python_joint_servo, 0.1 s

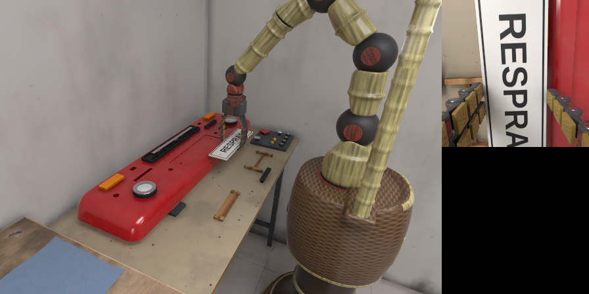R joints 11 2 36 103 -1 40 -100, 495 -89 930, -1 -1 -100, 100 1 -1, 79. Torso joints 192. Base. Camera 69 959 1471, 37 -81 -46, -90 -43 3
arm.servo_j([0.184, 0.028, 0.625, 1.792, -0.018, 0.702, -1.750])
arm.gripper.move(0.079)
torso.move(0.192)
base.move(0.000, 0.000, 0.000)

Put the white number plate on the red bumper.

arm.servo_j([0.109, 0.098, 0.599, 1.707, -0.005, 0.739, -1.686])
arm.gripper.move(0.070)
